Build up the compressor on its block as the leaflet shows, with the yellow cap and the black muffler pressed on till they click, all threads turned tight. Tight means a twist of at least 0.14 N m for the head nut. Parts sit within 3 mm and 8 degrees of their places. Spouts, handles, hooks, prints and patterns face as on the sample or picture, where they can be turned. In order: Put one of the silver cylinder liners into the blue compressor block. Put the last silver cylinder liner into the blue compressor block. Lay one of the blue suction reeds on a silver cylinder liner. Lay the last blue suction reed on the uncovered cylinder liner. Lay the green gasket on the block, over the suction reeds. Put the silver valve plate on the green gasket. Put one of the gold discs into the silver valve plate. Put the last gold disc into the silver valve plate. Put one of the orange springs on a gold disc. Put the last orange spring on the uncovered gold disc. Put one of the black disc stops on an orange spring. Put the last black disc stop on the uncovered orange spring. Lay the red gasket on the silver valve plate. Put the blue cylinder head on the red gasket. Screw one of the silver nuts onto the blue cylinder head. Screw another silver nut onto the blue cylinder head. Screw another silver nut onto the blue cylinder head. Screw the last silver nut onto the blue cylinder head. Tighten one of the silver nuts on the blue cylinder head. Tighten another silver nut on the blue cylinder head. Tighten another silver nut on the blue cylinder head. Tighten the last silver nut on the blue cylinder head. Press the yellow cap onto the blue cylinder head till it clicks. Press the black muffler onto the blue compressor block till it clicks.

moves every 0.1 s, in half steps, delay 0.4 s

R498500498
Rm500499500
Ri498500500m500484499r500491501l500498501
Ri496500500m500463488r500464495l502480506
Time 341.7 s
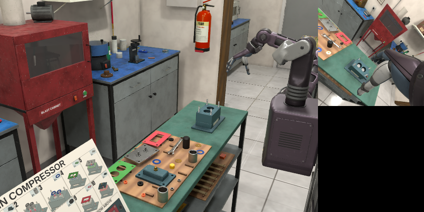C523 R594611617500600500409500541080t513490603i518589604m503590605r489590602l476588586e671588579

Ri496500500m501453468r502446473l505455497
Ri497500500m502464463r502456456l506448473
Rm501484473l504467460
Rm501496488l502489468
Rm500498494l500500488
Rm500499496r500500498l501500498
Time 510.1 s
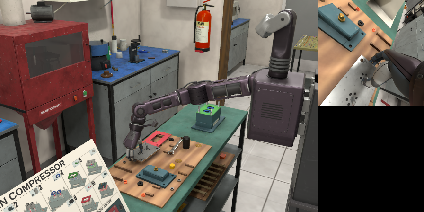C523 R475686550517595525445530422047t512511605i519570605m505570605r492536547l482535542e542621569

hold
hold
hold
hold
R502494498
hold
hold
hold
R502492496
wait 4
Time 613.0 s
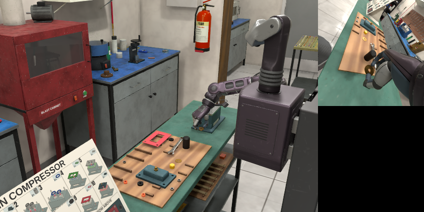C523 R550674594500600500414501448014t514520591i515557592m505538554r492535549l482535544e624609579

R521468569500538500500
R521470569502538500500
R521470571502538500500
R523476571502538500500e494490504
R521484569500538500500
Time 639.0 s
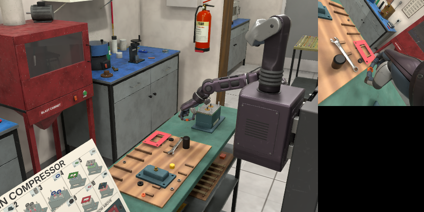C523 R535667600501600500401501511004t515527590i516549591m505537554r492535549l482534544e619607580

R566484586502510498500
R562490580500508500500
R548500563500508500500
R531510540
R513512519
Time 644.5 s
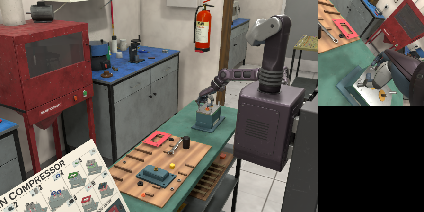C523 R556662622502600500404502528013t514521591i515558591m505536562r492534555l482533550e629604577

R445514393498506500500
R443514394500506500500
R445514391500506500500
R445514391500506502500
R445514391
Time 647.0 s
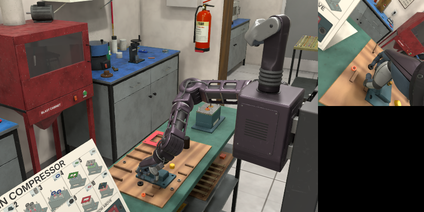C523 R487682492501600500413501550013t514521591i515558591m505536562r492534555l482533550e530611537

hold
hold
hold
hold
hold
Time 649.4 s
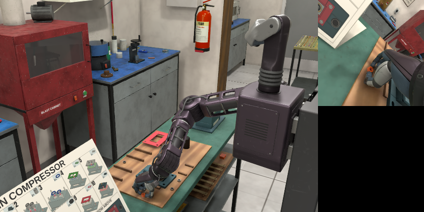C523 R485694489501600500413500550006t515526591i515553591m505536562r492534555l482533550e532624535

Rt500505498m500500497r500500497l501500498
Rt500506498i500497499
Rm500500497l500500498
Rt501504499m500500497r500500498l500500498
Rr500500498
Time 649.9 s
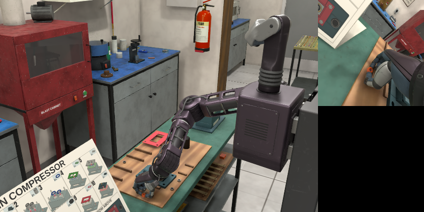C523 R485694489501600500413501550005t515525590i515550591m505537562r492534555l482533549e532625535

Ri501496499m500500497r500500498l500500498
Rr500500498
R502490500e496486502
R504466504m500501498r499501498l500501499e488460505
R513450521500502500500e492440523
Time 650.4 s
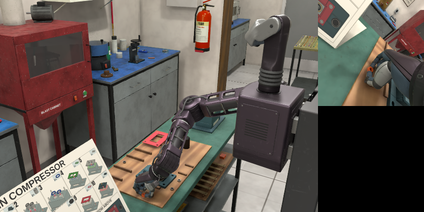C523 R485694489501600500413501550004t515527590i515550591m505537557r492534551l482533546e532625535

R527450550e505434548
R541456575500504500500e516420563
R550458593500504500500e527406570
R555460599500506498500e541418575
R555464603500506498500
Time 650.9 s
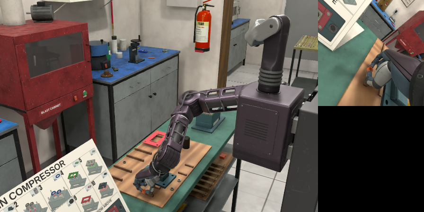C523 R487687492501600500414500551004t515527590i516549591m505538554r491535549l482534544e532615540

R557472604500506498500e572454585
R557480606500504500500e579460579
R557482604502504500500e591470578
R557484604502506500500e603482575
R557484602500506498500
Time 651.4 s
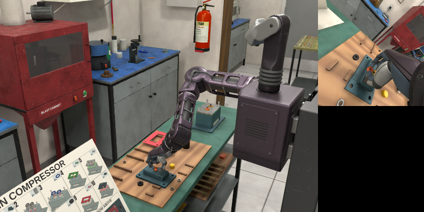C523 R499678516501600499416501554004t515527590i516549591m505538554r491535549l482534544e544597559

R557486604500506498500e622494560
R557486602e636510553
R555484605502506500500e645524542
R555484605502506500500e648534528
R557486604502506500500e645532514
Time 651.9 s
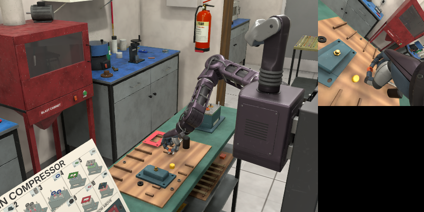C523 R514673543501600499418501558004t515527590i516549591m505538554r491535549l482534544e570592577

R557484606502506500500
R557484604
R555484605500506500500
R555486605500506500500
R557484604500506500500
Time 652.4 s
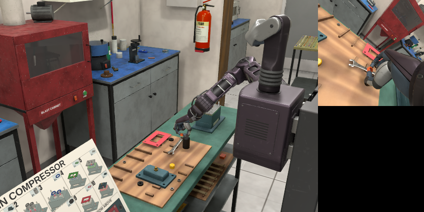C523 R528670569501600500421501561004t515527590i516549591m505538554r491535549l482534544e605598583

R557484604502504500500
R555484605502504500500
R555484605502506500500
R555484605
R555486605502504500500
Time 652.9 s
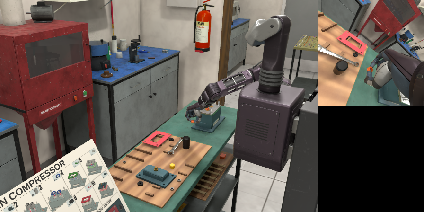C523 R543666596501600499424501565004t515527590i516549591m505538554r491535549l482534544e625599579

R555488605502506500500
R557490606
R555494601500504498500
R549498595502504500500
R539504574502504500500
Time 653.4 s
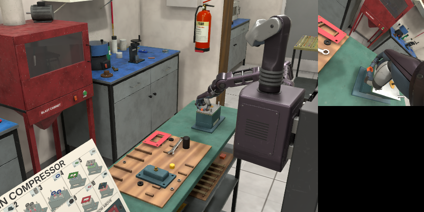C523 R557662623500600500427500568004t515527590i516549591m505538554r491535549l482534544e630599577

R525510546
R511510521
R504506506
R500500500
hold
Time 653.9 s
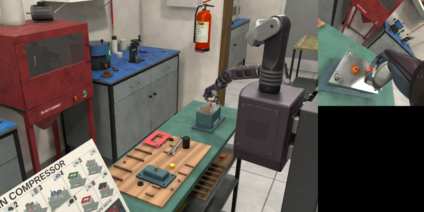C523 R569662646500600499429501571004t515527590i516549591m505538554r491535549l482534544e624600579

hold
R500498496
hold
hold
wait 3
R498502496
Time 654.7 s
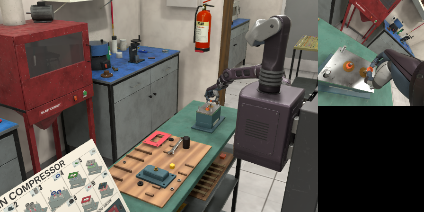C523 R570664648500600500429500571004t515527590i516549591m505538554r491535549l482534544e623601579

R498508498498502500500
R498512498
R498512498
R500510496
R500510496
R500510496
R500510498e492496503
R500510496e492498503
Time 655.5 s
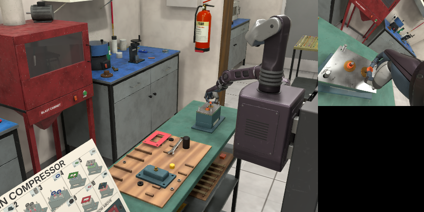C523 R570666648500600499430501571004t515527590i516549591m505538554r491535549l482534544e622601580

R500510496t501503499i500496498r500501499l500501499
R500508496500500498500t501502500i500498499r500501500
Rt500499500i500501500r500499500l500500501
Rt499498500i500503500r500499500l500499501
Rt499496500i500504500
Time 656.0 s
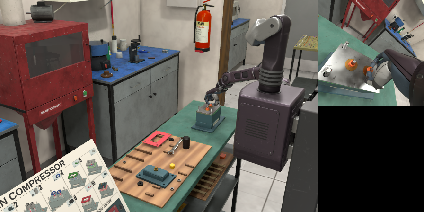C523 R570670648500600499430501571004t515527590i516549591m505538554r491535548l482534544e620602580

Rt500497500
Rt500499500i500503500m500499502r500500501l501500501
Rm500499505
Ri499502500m500500505r500501504
Ri499501500m500500505r500500504l500500501
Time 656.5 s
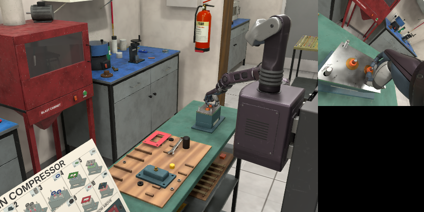C523 R570670648501600499430502571010t515523591i515553591m505538554r491534548l481534545e620602580

Rm500500504r500500503l500500501
Rl500500501
Rr500500502l500500501
Rl500500501
R500494496m500500501l500500501
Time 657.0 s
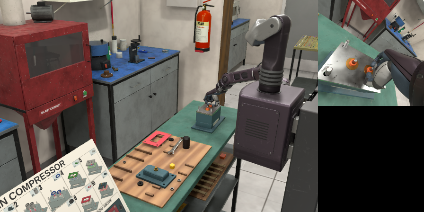C523 R570670648501600499430502571010t515524590i514555591m505537560r492534553l482534546e620602580

R498472494r500500501l500500501
R493452486t499493500i499507500l500500501
R477454461500498500500l500500501
R461470432500496500500t499494500l501499502
R446486409500494500500l501500501
R439494400l501500501
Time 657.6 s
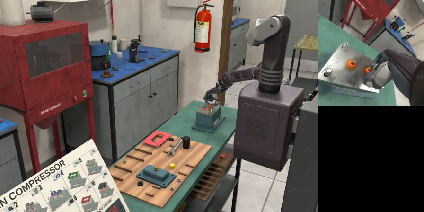C523 R569666647501600499430502571012t514522591i514557592m506537562r492534555l481534548e622600580

R435502396500494500500l500500501
R435506396500494500500
R437510396500494500500
R437512396498494502500
R435514396498494502500
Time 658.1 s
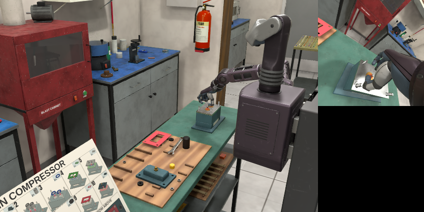C523 R557662627501600500427501569020t513516591i514562592m506537563r492534555l482533550e628599578

R435514396498496500500
R437514396500496500500
R437516396500494500500
R437516398500494500500
R437514398498494500500
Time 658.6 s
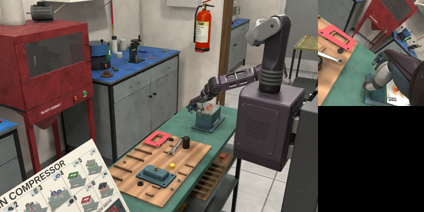C523 R542665604501600500424501565020t513516591i514562592m505537563r492534555l482533550e624599579

R437514398500494500500
R437516396500494500500e392488503
R437516396500494500500e385484496
R437512398e387496488
R439514396498496500500e394518479
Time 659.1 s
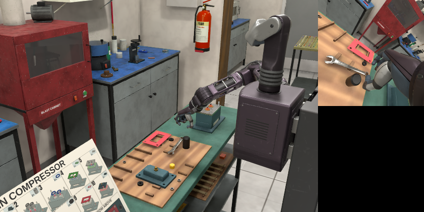C523 R525669576501600500421501561020t513516591i514562592m505537563r492534555l482533550e604602583

R439516398500494500500e396526471
R437516398500494500500e395522463
R437514396500494500500e395518453
R437514394500494500500e388498439
R439514396500494502500e387482425
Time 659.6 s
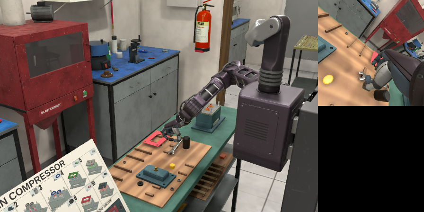C523 R509673551501600500418501558020t513516591i514562592m505537563r492534555l482533550e575603579

R439514398500494502500e396486419
R439516398500494500500e408494414
R443522404500494500500e424508417
R448526413e439518422
R461524434500496502500
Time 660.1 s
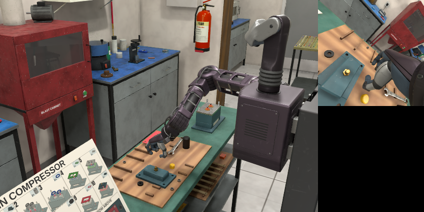C523 R493677525501600500416501553020t513516591i514562592m505537563r492534555l482533550e548603563

R475516456
R489508479
hold
hold
hold
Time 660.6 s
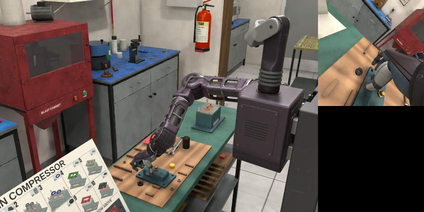C523 R482683507501600500414501550020t513516591i514562592m505537563r492534555l482533550e534607546

hold
hold
R504500500
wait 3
R500500498
hold
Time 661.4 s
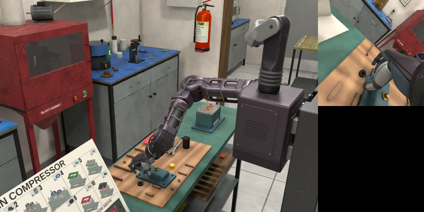C523 R481683506500600500414500550020t513516591i514562592m505537563r492534555l482533550e534607546

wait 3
R502518498500500498500
R500538498
R500544500
R500538498
R502530498e499516492
R502526498
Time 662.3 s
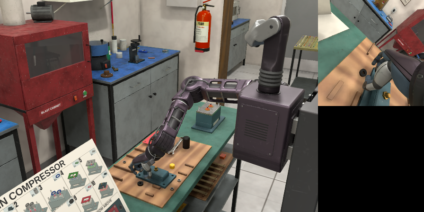C523 R481687506501600500414501550020t513516591i514562592m505537563r492534555l482533550e534610545

hold
hold
Ri500501501
Rt501505500i501496501
hold
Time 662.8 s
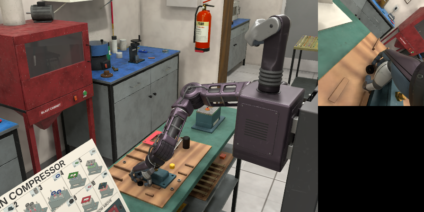C523 R481694506501600500414501550020t513516591i514562591m506537563r492534555l482533550e534614543

Ri500496501
R502504498i500496501
Rt500502500i500496501
Rt499498500i500496501
Rt499496500i500496501
Ri501496501
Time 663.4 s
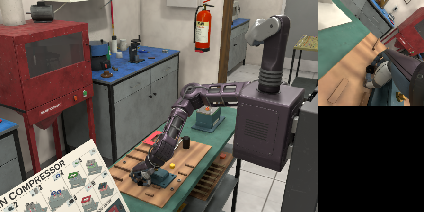C523 R481694506501600500414501550014t514521591i514558591m505537563r492534555l482533550e534615543

Ri500496501
Ri500496501
Ri500496501
Ri500499501
Rt500504499i500499499m500500499l501500499
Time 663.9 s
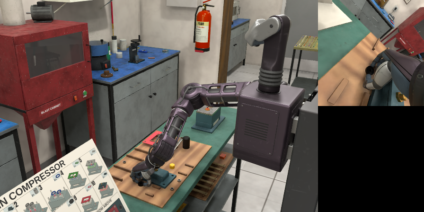C523 R481694506501600500414501550014t514518591i515553591m506537563r492534555l482533550e534615543

Rt501506499i501498499m500500497r500500497l501500498
hold
R502502498i501496499m500500497l500500498
Rt500502499m500500497r500500498l500500498
Rr500500498l500500498
Rm500500497r500500498l500500498
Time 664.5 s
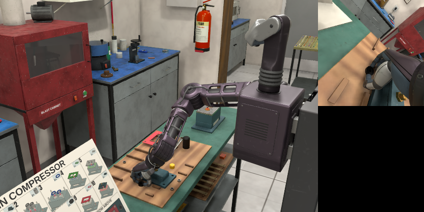C523 R481694506501600500414501550011t514521590i515552591m506537561r492534554l482533549e534615543

R500500498
R500480500m500500498r500501498l500501498
R504458504
R513440521
R529436542e523444549
R542442565e540444565
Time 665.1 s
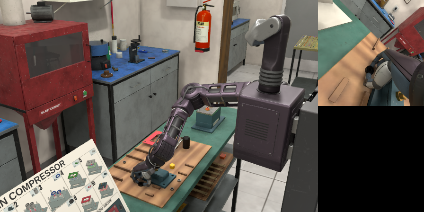C523 R481694506501600500414501550010t514521591i515552591m506537556r492534550l482533546e534615543

R552452581e557446576
R558466590e570460579
R560478592e577470573
R560486594e587474572
R560486594e591472564
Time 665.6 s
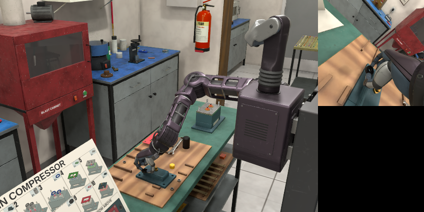C523 R488680516501600500414501550010t514521591i515552592m506537555r492535549l482534544e542602557

R560486594e604490561
R560484592e612500555
R560484594e622508548
R560482594e623500538
R562488594e622510526
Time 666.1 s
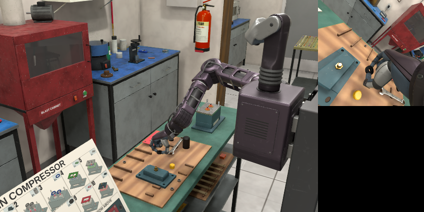C523 R503675540501600499413501550010t514521591i515552592m506537555r492535549l482534544e564595574

R560484594e619506516
R560486594
R558484594
R560486594e600506493
R560484594
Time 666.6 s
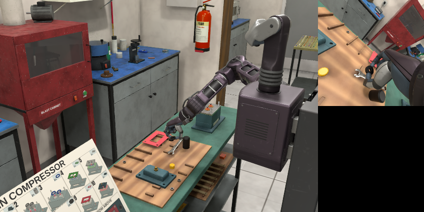C523 R518671565501600499414501550010t514521591i515552592m506537555r492535549l482534544e594597583

R560484594t499501499i501494497m500501499r500501499
R558484594
R561484596
R561486596
R560484594
